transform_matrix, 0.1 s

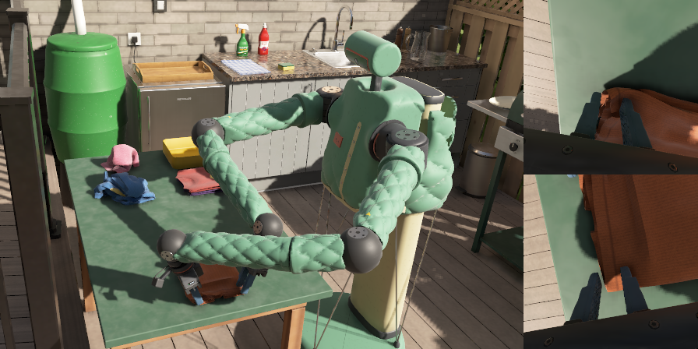R 671 305 823, 34 0 -94, 0 -100 0, 26. L 816 305 822, -34 0 -94, 0 -100 0, 26. Base. Camera 1232 1521 1856, -40 -81 -44, -91 41 7
right matrix: 0.941 0.002 0.338 0.671 0.003 -1.000 -0.003 0.305 0.338 0.004 -0.941 0.823; gripper: 0.026
left matrix: 0.939 -0.001 -0.343 0.816 -0.001 -1.000 0.000 0.305 -0.343 0.000 -0.939 0.822; gripper: 0.026
base: 0.000 0.000 0.000

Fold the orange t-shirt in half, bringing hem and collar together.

right matrix: 0.941 0.002 0.339 0.670 0.003 -1.000 -0.003 0.305 0.339 0.003 -0.941 0.821
left matrix: 0.940 -0.001 -0.342 0.817 -0.001 -1.000 0.000 0.305 -0.342 0.001 -0.940 0.821
